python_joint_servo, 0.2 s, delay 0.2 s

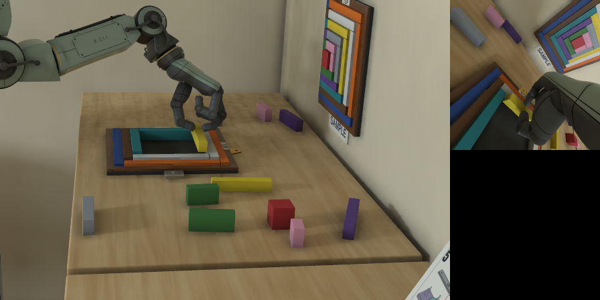R joints -72 -2 107 -29 -78 19, 312 390 38, 20 -24 -95, 70 72 -3, 5, tips 22 37 129, 24 70 131, 8 53 79, -13 50 70. Torso joints 718. Base. Camera 1295 -821 542, -57 75 -33, 79 61 5
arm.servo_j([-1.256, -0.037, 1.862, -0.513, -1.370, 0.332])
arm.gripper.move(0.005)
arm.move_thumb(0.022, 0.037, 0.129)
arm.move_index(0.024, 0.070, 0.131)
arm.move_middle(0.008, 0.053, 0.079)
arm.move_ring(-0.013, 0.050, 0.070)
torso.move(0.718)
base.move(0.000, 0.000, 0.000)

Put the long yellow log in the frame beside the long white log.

arm.servo_j([-1.260, -0.032, 1.830, -0.518, -1.346, 0.350])
arm.gripper.move(0.000)
arm.move_thumb(0.023, 0.042, 0.127)
arm.move_index(0.025, 0.066, 0.129)
